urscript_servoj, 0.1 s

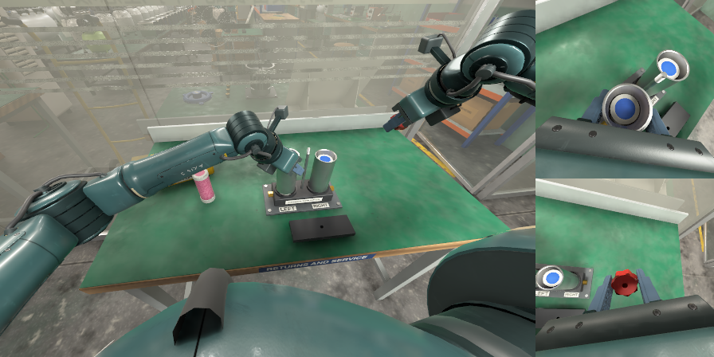R joints -34 92 54 124 -107 83 -158, 435 -418 248, 57 -19 -80, 12 -94 31, 41. L joints 72 4 -75 91 -124 65 24, 476 -175 130, 33 -57 -75, -86 -51 0, 56. Torso joints 320. Base. Head -14 45. Camera 109 -20 470, 69 -17 -70, -24 -97 0
servoj([-0.5917, 1.6048, 0.9405, 2.1710, -1.8728, 1.4539, -2.7500]) # right
rq_move(161) # right
servoj([1.2607, 0.0710, -1.3119, 1.5811, -2.1671, 1.1343, 0.4244]) # left
rq_move(126) # left
set_torso([0.320])
set_base([0.000, 0.000, 0.0000])
set_head([-0.2454, 0.7818])

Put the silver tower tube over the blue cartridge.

rq_move(189) # right
servoj([1.2390, 0.0731, -1.3269, 1.5749, -2.1859, 1.1141, 0.4227]) # left
rq_move(154) # left
